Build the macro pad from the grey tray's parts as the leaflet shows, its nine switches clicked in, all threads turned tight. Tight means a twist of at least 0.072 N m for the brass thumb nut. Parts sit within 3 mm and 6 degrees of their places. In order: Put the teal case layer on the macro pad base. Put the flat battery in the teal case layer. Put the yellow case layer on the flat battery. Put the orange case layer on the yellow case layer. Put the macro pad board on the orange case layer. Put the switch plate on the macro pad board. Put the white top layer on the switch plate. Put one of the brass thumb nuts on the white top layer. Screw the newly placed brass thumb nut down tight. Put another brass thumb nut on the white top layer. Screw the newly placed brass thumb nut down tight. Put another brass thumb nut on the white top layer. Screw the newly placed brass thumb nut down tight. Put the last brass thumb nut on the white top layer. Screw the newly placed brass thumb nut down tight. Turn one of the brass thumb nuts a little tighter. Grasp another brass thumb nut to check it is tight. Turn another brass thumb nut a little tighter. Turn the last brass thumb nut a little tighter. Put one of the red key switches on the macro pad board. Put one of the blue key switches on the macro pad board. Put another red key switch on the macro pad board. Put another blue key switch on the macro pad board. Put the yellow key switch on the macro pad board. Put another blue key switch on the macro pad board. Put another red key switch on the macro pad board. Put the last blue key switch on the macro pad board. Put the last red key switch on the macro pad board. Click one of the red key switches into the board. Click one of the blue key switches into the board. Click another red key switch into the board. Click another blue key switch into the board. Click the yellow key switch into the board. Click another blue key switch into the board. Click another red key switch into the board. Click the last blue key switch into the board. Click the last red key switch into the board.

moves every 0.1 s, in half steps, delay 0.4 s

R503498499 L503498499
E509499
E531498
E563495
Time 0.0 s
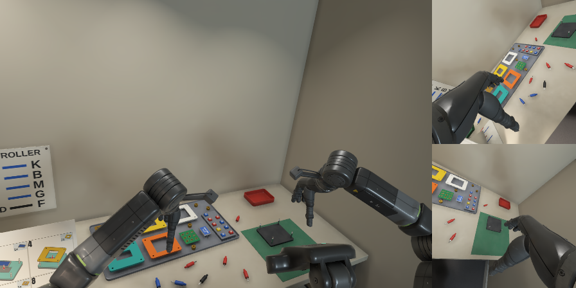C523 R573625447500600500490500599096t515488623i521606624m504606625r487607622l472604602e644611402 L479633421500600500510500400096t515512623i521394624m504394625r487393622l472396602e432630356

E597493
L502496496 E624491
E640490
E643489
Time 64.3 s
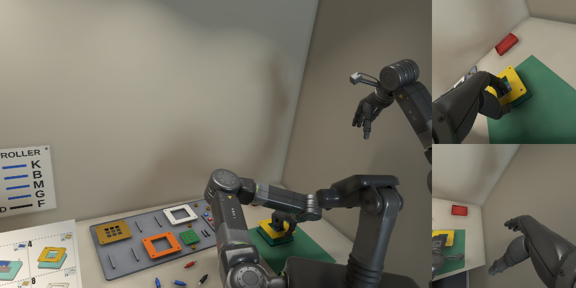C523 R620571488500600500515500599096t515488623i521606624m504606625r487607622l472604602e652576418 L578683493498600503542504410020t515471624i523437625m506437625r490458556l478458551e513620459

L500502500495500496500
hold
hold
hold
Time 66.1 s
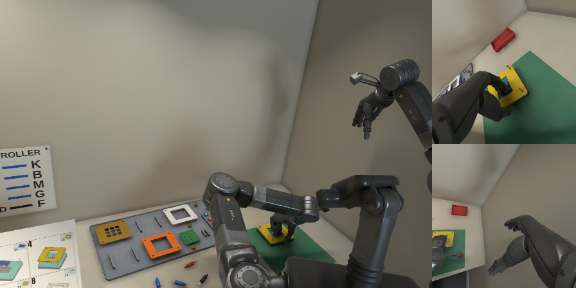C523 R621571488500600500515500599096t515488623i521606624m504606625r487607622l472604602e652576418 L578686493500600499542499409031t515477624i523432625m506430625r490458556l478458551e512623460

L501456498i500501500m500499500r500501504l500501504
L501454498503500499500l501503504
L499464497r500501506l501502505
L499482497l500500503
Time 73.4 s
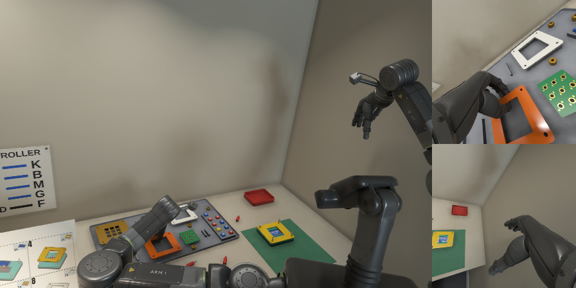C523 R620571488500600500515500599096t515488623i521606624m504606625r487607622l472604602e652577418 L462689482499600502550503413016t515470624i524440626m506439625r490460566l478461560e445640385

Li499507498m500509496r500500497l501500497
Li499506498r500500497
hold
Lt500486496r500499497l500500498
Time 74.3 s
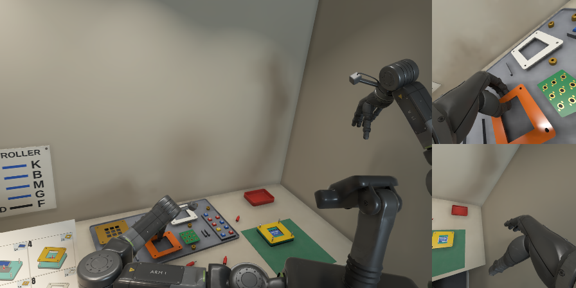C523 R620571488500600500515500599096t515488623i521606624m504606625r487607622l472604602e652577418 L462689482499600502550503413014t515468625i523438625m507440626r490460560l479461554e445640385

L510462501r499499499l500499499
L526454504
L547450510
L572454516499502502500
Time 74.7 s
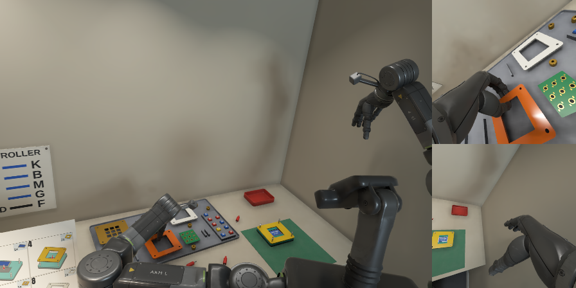C523 R620571488500600500515500599096t515488623i521606624m504606625r487607622l472604602e652577418 L462687482499600502550503413014t515468625i523439625m507440625r490459557l479460552e445640385

L592468522
L603482526498502499500e516470578
L609492527e522464586
L611496526500502500500e527460588
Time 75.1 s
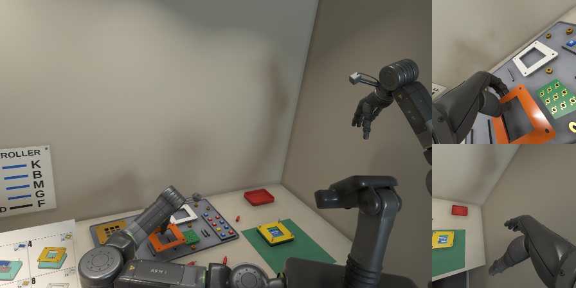C523 R620571488500600500515500599096t515488623i521606624m504606625r487607622l472604602e652577418 L466679483499600503550503414014t515468625i523439625m507440625r490458556l478459551e446639389

L613496527500504500500e536460588
L611496526
L611496528501502498500
L611498526501502498500
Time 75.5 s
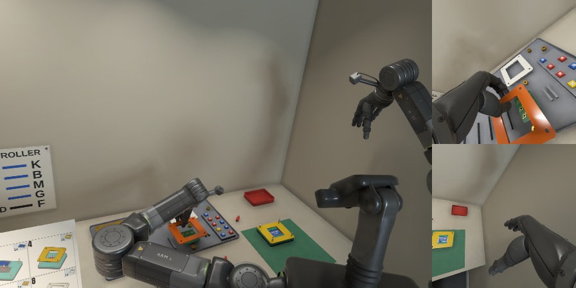C523 R620571488500600500515500599096t515488623i521606624m504606625r487607622l472604602e652576418 L485675489499600502549502413014t515468625i523439625m507440625r490458556l478459551e449633404

L613496527t499485496i500504499r500499499l500499500
L613496527500504500500e578474585
L613496528e581474577
L611498528e588482573
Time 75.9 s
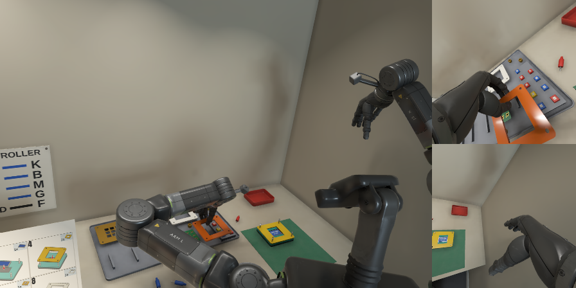C523 R620571488500600500515500599096t515488623i521606624m504606625r487607622l472604602e652576418 L507675494499600502547502412014t515468625i523439625m507440625r490458556l478459551e457626422

L613498527502502501500e592488568
L613496527e594488561
L611496528501504498500
L607498527
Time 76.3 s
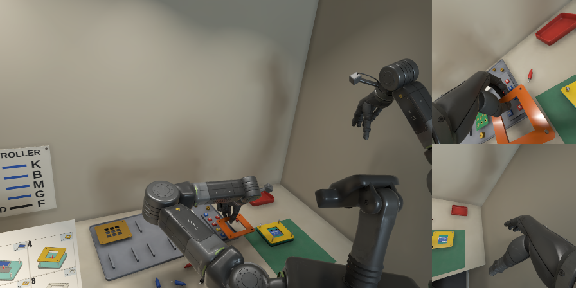C523 R620571488500600500515500599096t515488623i521606624m504606625r487607622l472604602e652576418 L530675500499600502546502411014t515468625i524439625m507440625r490457556l478458551e472621439

L602500523
L584502520502502501500
L555504513e555500517
L529504507
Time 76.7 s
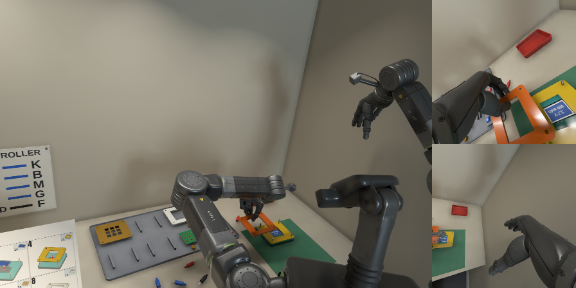C523 R620571488500600500515500599096t515488623i521606624m504606625r487607622l472604602e652576418 L552675506499600502544502410014t515468625i524439625m507440625r490457556l478458551e491619452

hold
hold
hold
hold
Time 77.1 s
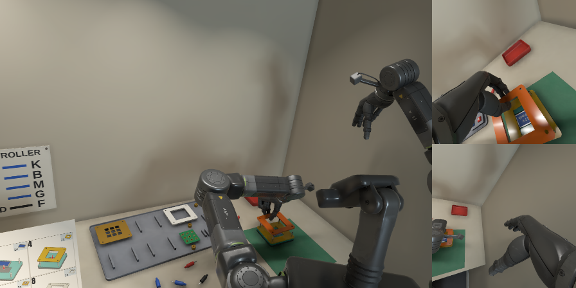C523 R621571488500600500515500599096t515488623i521606624m504606625r487607622l472604602e652576418 L568676511499600502543502410014t515468625i524439625m507440625r490457556l478458551e506620458

hold
Lt501485495m499510496
hold
L499498496
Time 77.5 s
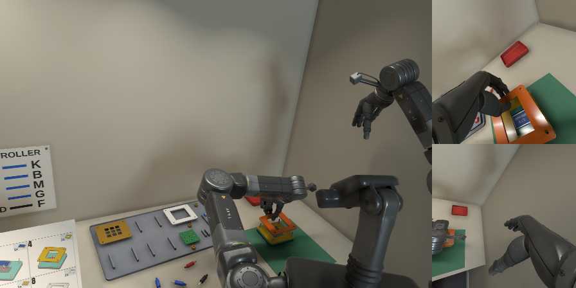C523 R620571488500600500515500599096t515488623i521606624m504606625r487607622l472604602e652576418 L570677511499600502543502410014t515468625i524439625m507440625r490457556l478458551e508620458

hold
hold
hold
hold
hold
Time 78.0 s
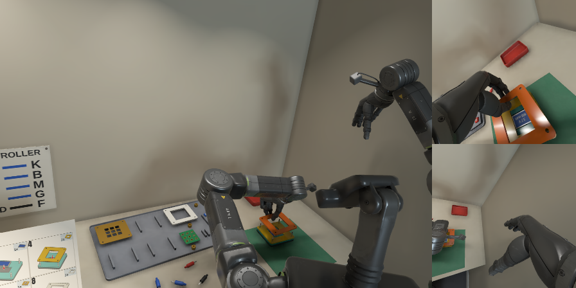C523 R620571488500600500515500599096t515488623i521606624m504606625r487607622l472604602e652576418 L570677511499600502543502410014t515468625i524439625m506440626r490457556l478458551e507620458

hold
L500502500498502499500
L500510500496504499500
L500520500494508500500
L500522500492508500500
L501520498
L501516498498502499500
L501518498502500501500
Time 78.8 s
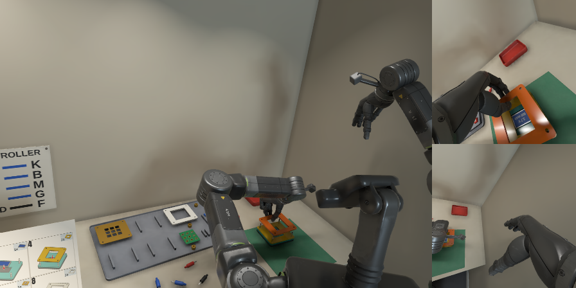C523 R620571488500600500515500599096t515488623i521606624m504606625r487607622l472604602e652576418 L570678511499600501541501409014t515468625i524439625m506440626r490457556l478458551e507620458

L501518498504500501500
L501514496508500502500
L501506496508500502500
L501502496506500502500
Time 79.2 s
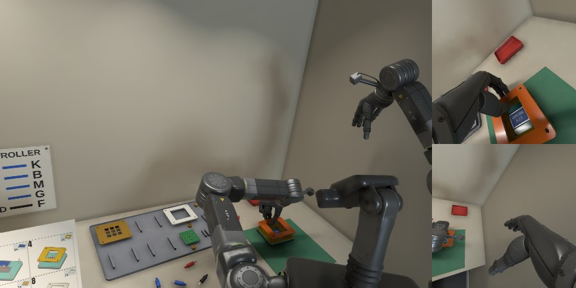C523 R620571488500600500515500599096t515488623i521606624m504606625r487607622l472604602e652576418 L570683511499600497538498408014t515468625i524439625m506440626r490457556l478458551e507623459

Lt500486495
hold
hold
hold
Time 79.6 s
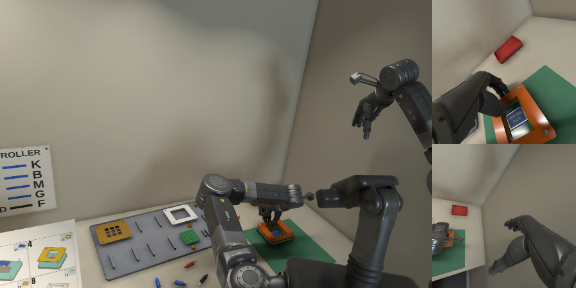C523 R620571488500600500515500599096t515488623i521606624m504606625r487607622l472604602e652576418 L570685511498600502539502408014t515468625i524439625m506440626r490457556l478458551e507624459

Lt500493499i500502500m500505498
Lt500500501i500500501m500501500
Lt500501500i500499500m500499500
Lt500502500i500498500m500498500
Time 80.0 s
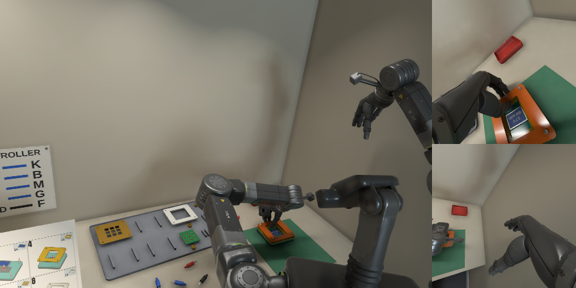C523 R620571488500600500515500599096t515488623i521606624m504606625r487607622l472604602e652576418 L570686511498600502539503408014t515468624i524439625m506440626r490457556l478458551e507624459

Lt500502499i500498499m500498499
Lt500503500i500497500m500497500
Lt500506500i500495500m500494500r500501504l501502503
Lt500507500i500497500l500501503
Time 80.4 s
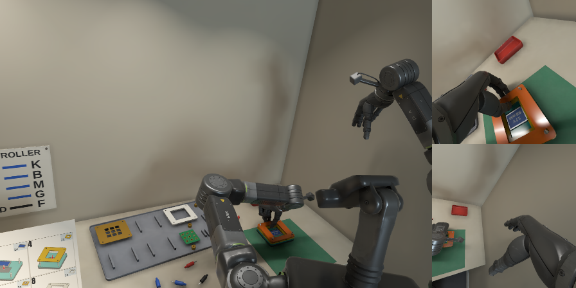C523 R620571488500600500515500599096t515488623i521606624m504606625r487607622l472604602e652576418 L570685511498600502539503408016t515469625i524437626m507438626r490457556l478458551e507624459

Lt500506500r500502507l500501503
Lt500502500r500500504l501503503
L501494498t500499500r500499503l501502504
L501490498t500498500r500500502
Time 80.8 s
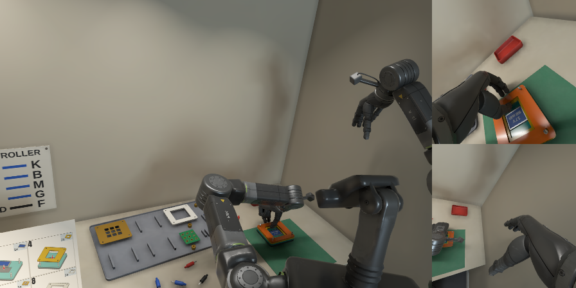C523 R620571488500600500515500599096t515488623i521606624m504606625r487607622l472604602e652577418 L570686511498600502539503408025t515473625i524433625m507434626r490458558l478459552e507625459

L501480498r500500502
L498468499498500499500l501500502
L498458499497500497500r500501501e497478495
L498454499r500501501
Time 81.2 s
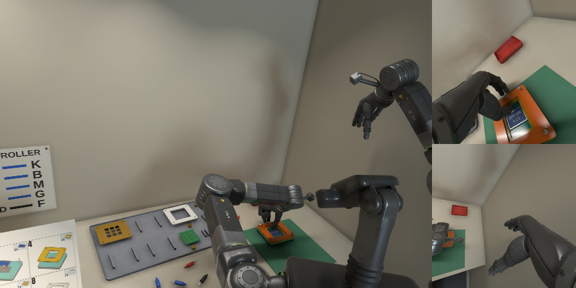C523 R620571488500600500515500599096t515488623i521606624m504606625r487607622l472604602e652576418 L570686511498600502539503408029t515476624i524433625m507432626r490458563l479461557e507624459

L501462498499500497500
Lr500501501
hold
hold
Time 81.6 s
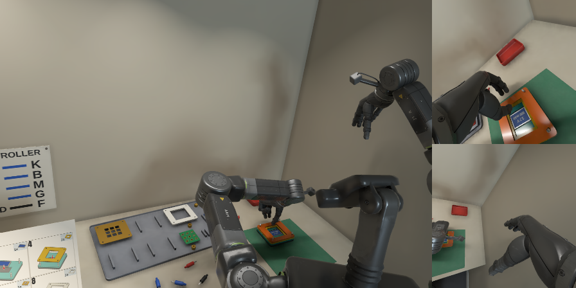C523 R620571488500600500515500599096t515488623i521606624m504606625r487607622l472604602e652576418 L570679511499600501539501408028t515475624i524433625m507432626r490459565l479461559e506622458

hold
hold
hold
hold
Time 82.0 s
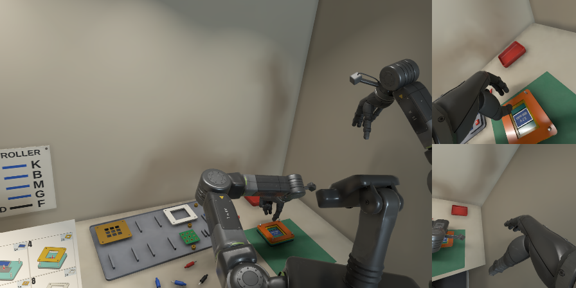C523 R620571488500600500515500599096t515488623i521606624m504606625r487607622l472604602e652576418 L570676511500600500539500408028t515475624i524433625m507432626r490460566l479461559e506620458

L485498493500508500500t500505500i500494500m500495500
L466498489500518500500t500511500i500488500m500489500
L436496482500532500500t500516500i500484500m500485500
L414496473500544500500t500514500i500486500m500487500
L395498468500554500500e361512428
L387498465501558498500e362518411
L385498465501560498500e374524400
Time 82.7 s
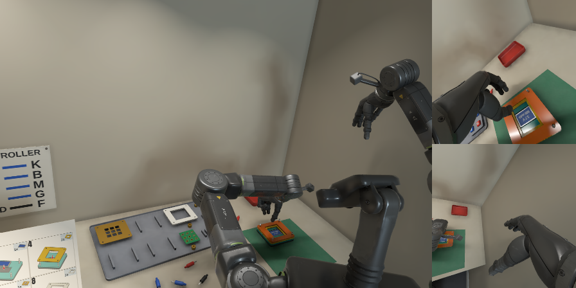C523 R621571488500600500515500599096t515488623i521606624m504606625r487607622l472604602e652576418 L567676510500600500533500406038t515479624i524427625m507427626r490460566l479461559e502620456

L387498465500560500500
L387498467502560501500
L387498467502560501500
L385498467500560500500
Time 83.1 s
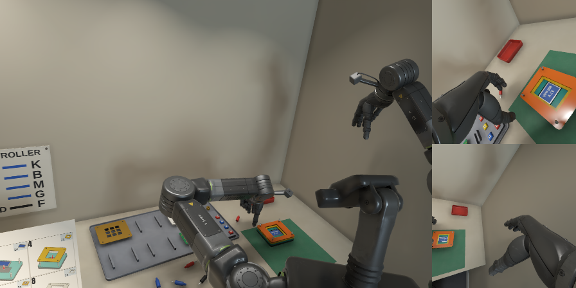C523 R620571488500600500515500599096t515488623i521606624m504606625r487607622l472604602e652576418 L548676505500600500500500400064t515493625i524413625m507414626r490460566l479461559e477622443

L385498467500560500500
L387498467502560501500
L393502467502558501500
L406512471500552500500
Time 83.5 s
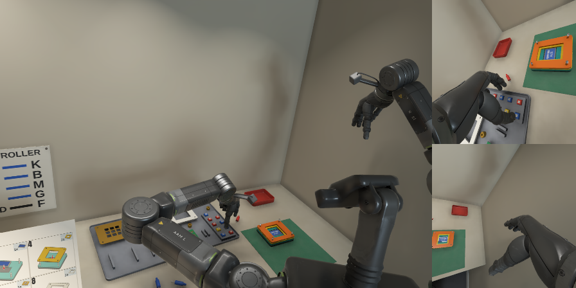C523 R620571488500600500515500599096t515488623i521606624m504606625r487607622l472604602e652576418 L525676498501600501460501408065t515493624i524413625m507414626r490460566l479461559e457629422

L422522476500544500500
L447528482500532500500
L470524489499518502500
L489512495499508502500
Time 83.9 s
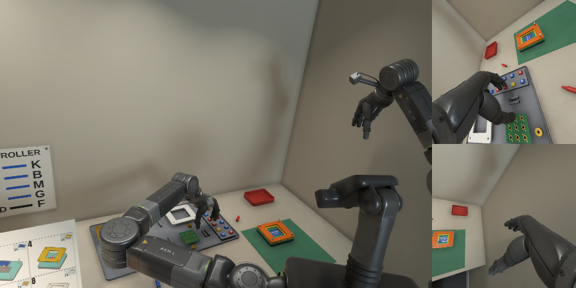C523 R620571488500600500515500599096t515488623i521606624m504606625r487607622l472604602e652576418 L502677492501600501428502431065t515493624i524413625m507414626r490460566l479461559e449634407

hold
hold
hold
hold
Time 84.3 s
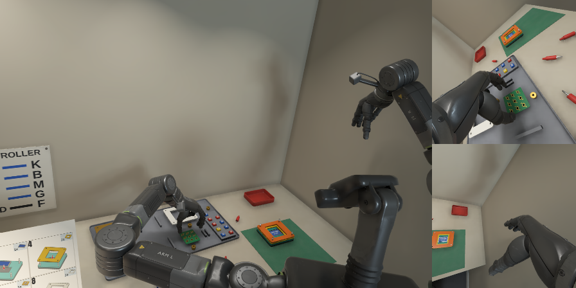C523 R620571488500600500515500599096t515488623i521606624m504606625r487607622l472604602e652577418 L490682489502600501414502449065t515493624i524413625m507414626r490460566l479461559e448635404

hold
L503498499
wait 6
L503504497
L503514497
L503524499
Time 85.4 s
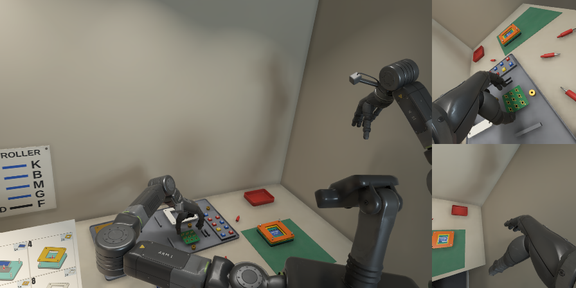C523 R620571488500600500515500599096t515488623i521606624m504606625r487607622l472604602e652576418 L490683489502600501414502450065t515493624i524413625m507414626r490460566l479461559e448635404

L503528499502500501500
L503522499
L501514496
hold
hold
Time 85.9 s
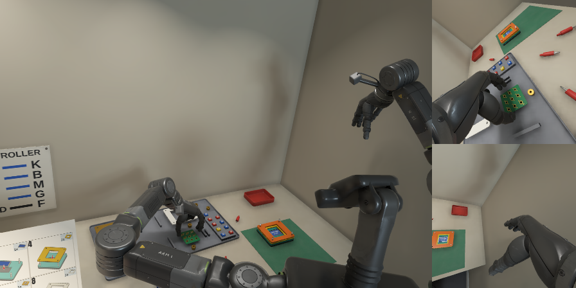C523 R620571488500600500515500599096t515488623i521606624m504606625r487607622l472604602e652576418 L490685488502600501414502450065t515493624i524413625m507414626r490460566l479461559e448636404

hold
Lt500497500i500503500m500503500
Lt500495500i500505500m500505500
Lt500495500i500505500m500505500
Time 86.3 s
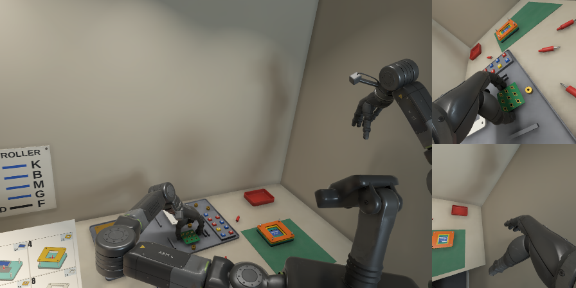C523 R620571488500600500515500599096t515488623i521606624m504606625r487607622l472604602e652576418 L490689488501600501414502450065t515493624i524413625m507414626r490460566l479461559e448636404

Lt500496500i500505500m500505499
Lt500501500i500501500m500501499
Lt500496500i499502500m500502499r500500499
Lt500494500r500500497l500499498
Lt500493500i500502500m500502500l500500497
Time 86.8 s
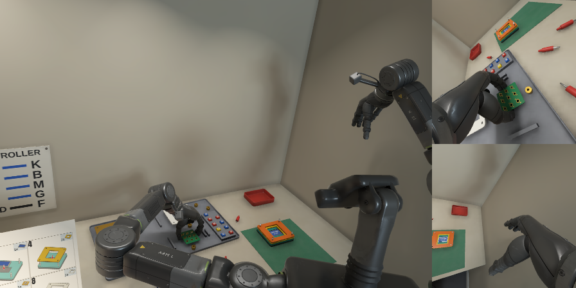C523 R620571488500600500515500599096t515488623i521606624m504606625r487607622l472604602e652576418 L490689488501600501414502450057t515489625i524418625m507418626r490460566l479461559e448636404

Li500503500m500503500r500500497
Lr500500497l500500498
Ll500499498
Lr500499498
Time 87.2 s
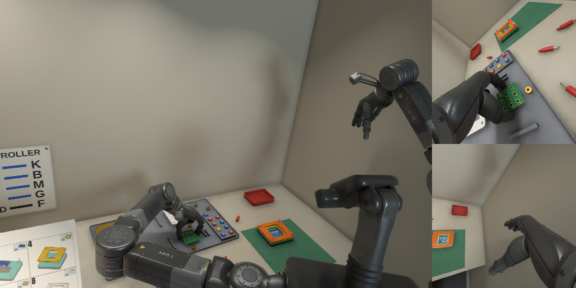C523 R620571488500600500515500599096t515488623i521606624m504606625r487607622l472604602e652576418 L490689488501600501414502450055t515489625i523419625m507419625r490460564l479461558e448636404

L503496499
L503492499r500499498l500499499
L503486499
L501480498
L504472499
L510464501
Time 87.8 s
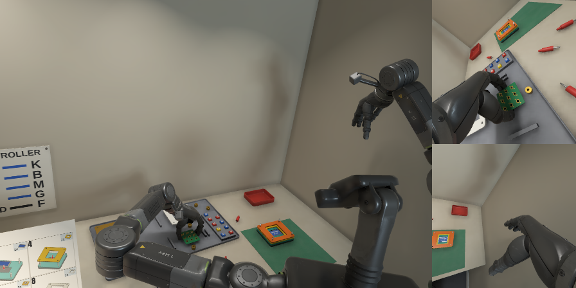C523 R620571488500600500515500599096t515488623i521606624m504606625r487607622l472604602e652576418 L490689488501600501414502450055t515489625i524419625m507419625r490459561l479460555e448636404

L525456501500502500500
L544448505
L569452509e509482532
L588464513500502500500e517478545
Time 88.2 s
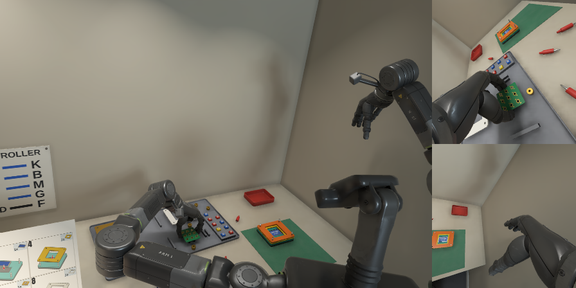C523 R620571488500600500515500599096t515488623i521606624m504606625r487607622l472604602e652576418 L490686489502600501414502450055t515489625i524419625m507419625r490459559l478459554e448636404

L602480515e523482553
L608492517500504500500e526484558
L612496518e533482563
L614496518500504500500
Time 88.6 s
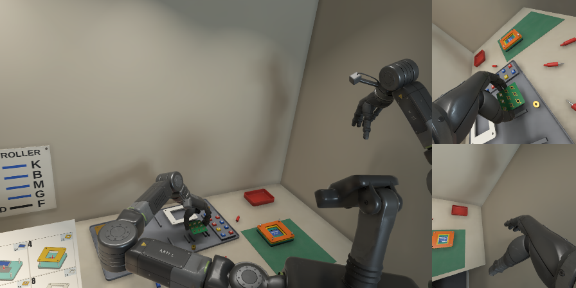C523 R620571488500600500515500599096t515488623i521606624m504606625r487607622l472604602e652576418 L498677490502600501413502450055t515489625i524419625m507419625r490459559l478459554e450634407

L614496516
L612500516500502500500
L612498518503502499500e555482567
L614496518503504499500e561480567
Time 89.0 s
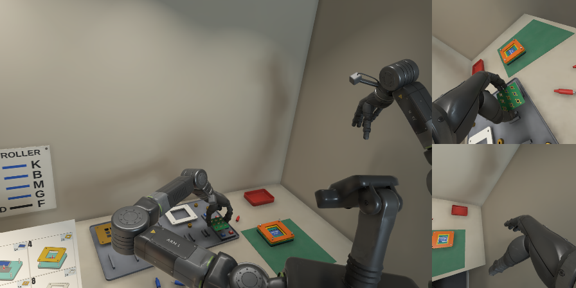C523 R620571488500600500515500599096t515488623i521606624m504606625r487607622l472604602e652577418 L519675494501600501412501452055t515489625i524419625m507419625r490459559l478459554e455630419

L612496518e569482567
L612496516500502500500e574486565
L605502513500502500500e574490558
L593512512e567496548
